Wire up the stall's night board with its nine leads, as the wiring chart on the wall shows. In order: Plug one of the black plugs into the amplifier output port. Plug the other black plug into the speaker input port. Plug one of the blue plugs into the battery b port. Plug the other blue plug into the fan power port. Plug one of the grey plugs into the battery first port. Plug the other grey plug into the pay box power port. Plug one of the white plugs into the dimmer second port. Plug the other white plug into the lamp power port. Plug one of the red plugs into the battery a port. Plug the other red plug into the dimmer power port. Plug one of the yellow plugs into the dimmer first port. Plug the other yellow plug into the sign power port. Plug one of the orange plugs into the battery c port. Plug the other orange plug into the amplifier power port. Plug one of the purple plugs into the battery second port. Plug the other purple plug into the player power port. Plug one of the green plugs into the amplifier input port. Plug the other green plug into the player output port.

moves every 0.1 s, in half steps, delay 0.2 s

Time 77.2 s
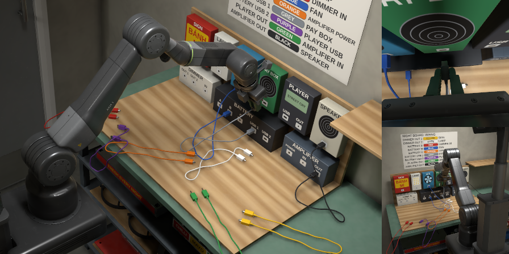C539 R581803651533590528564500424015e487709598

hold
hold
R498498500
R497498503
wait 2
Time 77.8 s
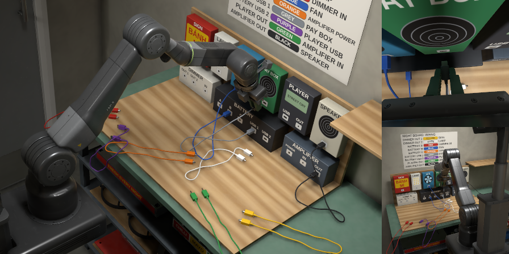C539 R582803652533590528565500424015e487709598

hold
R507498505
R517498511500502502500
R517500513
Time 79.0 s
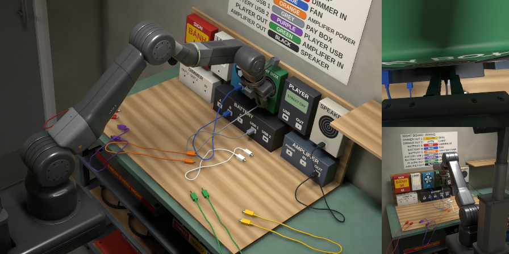C539 R587803657531591527564500423015e492716602

R500500500
R498500500
hold
hold
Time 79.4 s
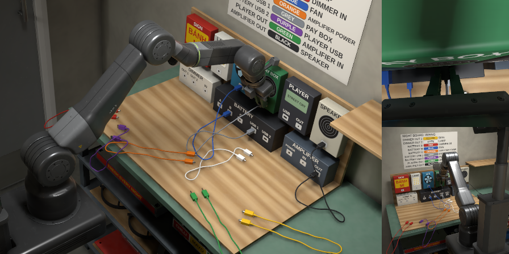C539 R587803657532591527564500423015e491716602

R498498498
hold
hold
hold
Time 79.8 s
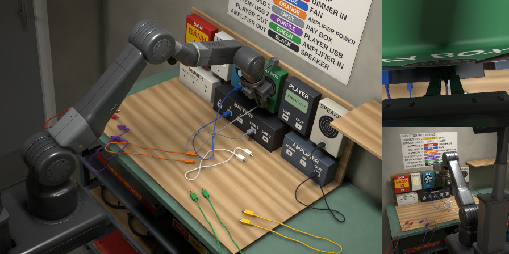C539 R587803657533590528564500423015e491715602

R498498498500500500513
hold
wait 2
R495494495
R485482487500504500500
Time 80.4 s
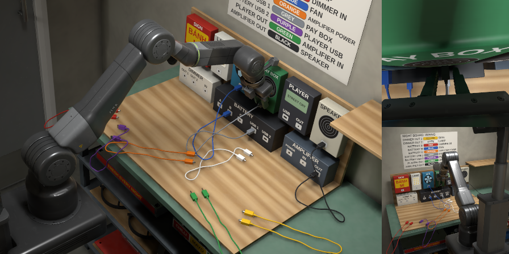C539 R587803657533590528564500423028e491715602

R468472475500516500500
R447470457500538500500
R434478445498558500500
R437496449498570502500
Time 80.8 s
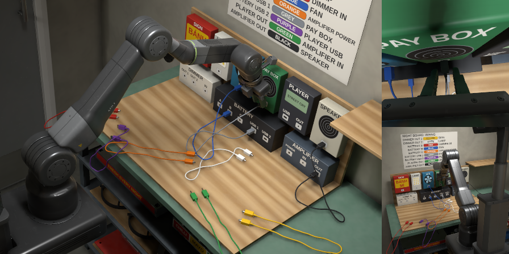C539 R584800654534590526560500420028e487710600

R449512458498576502500
R458520467498576500500
R460524470500578500500
R465528473500578502500
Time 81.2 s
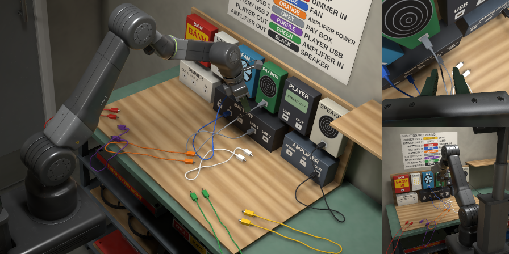C539 R571799643541591506513500401028e477701598

R470530476500574502500
R474526483500564500500
R479520488500552500500
R486512491500536500500
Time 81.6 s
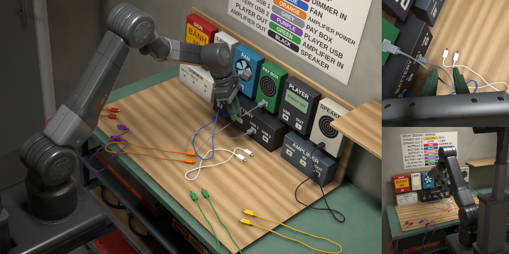C539 R563805637537591482457500410028e476704603

R490508494500522502500
R495502497
hold
hold
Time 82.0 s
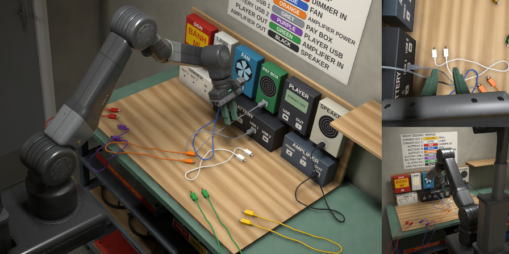C539 R560808635530591472432500427028e478707606

R500478498
R506460492
R528456471
R549472452
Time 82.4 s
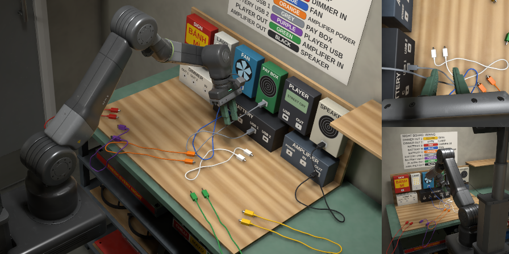C539 R560807635529591472432500427028e478707606

R548524450
R536576461500502498500
R521592477
R510582490
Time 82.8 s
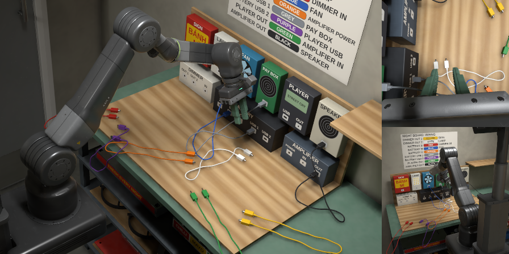C539 R568804627529592472432500427028e482707601

R501560496
R497538497
R498516498
hold
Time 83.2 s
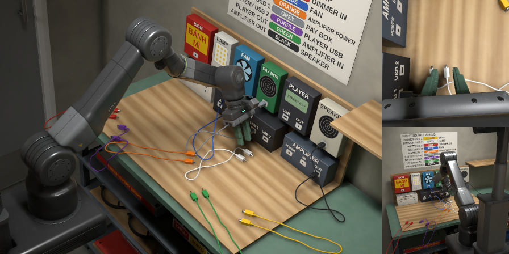C539 R572822624530591472431500428028e489715604

hold
hold
R498508500
R496522501
R496536501
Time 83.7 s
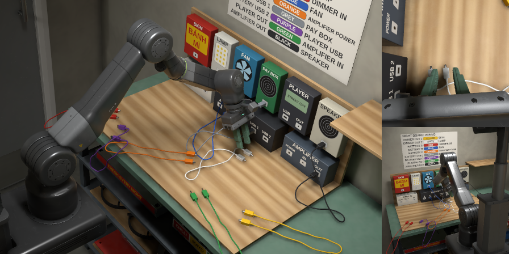C539 R572824624530591472431500428028e489716605

R496544501500502500500
R496546501
R498540500
R498528500
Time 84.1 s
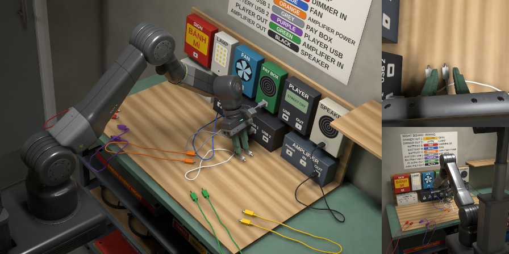C539 R571832624530591472431500428028e491720607

R498516500
R498506498
hold
hold
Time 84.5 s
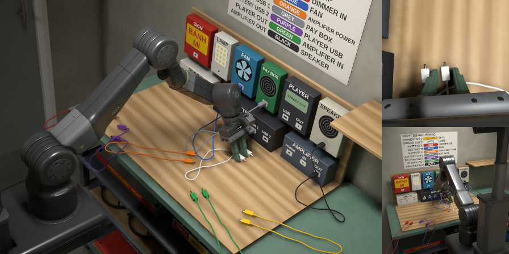C539 R571838625530591472430500428028e493724609

hold
R500498500500500500472
hold
R498500498
hold
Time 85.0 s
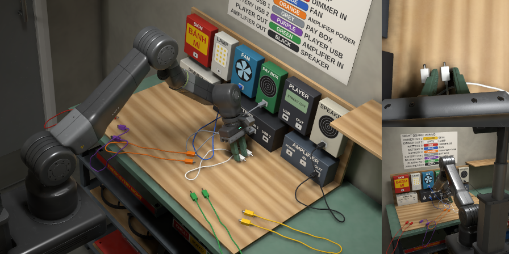C539 R571839625529591472430500428027e493724609

hold
hold
R498488498
R498468498
R498436498500498500500
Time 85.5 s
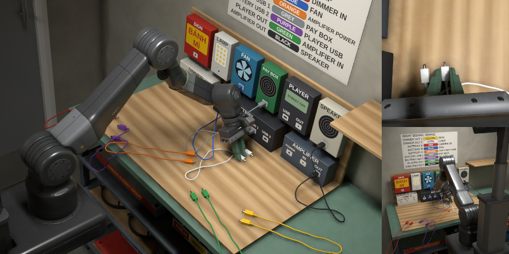C539 R571839625530591472430500428015e493724609

R493404497502496502500
R484388493503490503500
R475382487503482505500
R461390482504468507500
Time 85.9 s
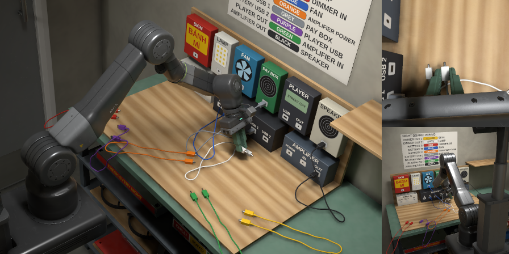C539 R571826625530592473432500427015e489716605

R441404474507452511500
R419424475507440515500
R401446488506430517500
R394468514504426518500
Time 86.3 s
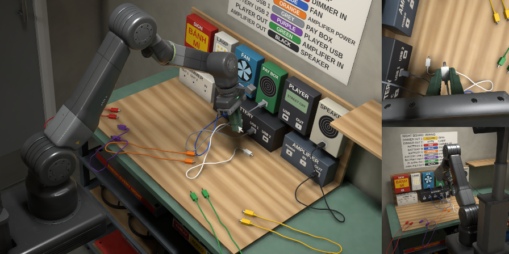C539 R562802621530594484452500412015e475698593

R393480545501432514500
R397488571498440509500
R405492585499446504500
R415498593500452502500
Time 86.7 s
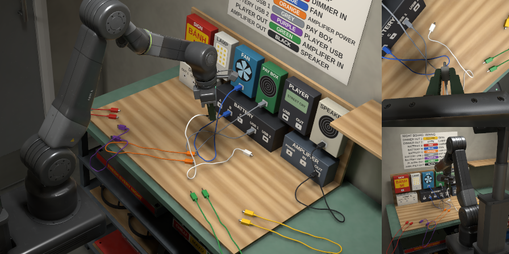C539 R539793624523597501503500400015e459686583

R420504598500458502500
R427512603502462500500
R438518606502466498500
R449526608503470497500
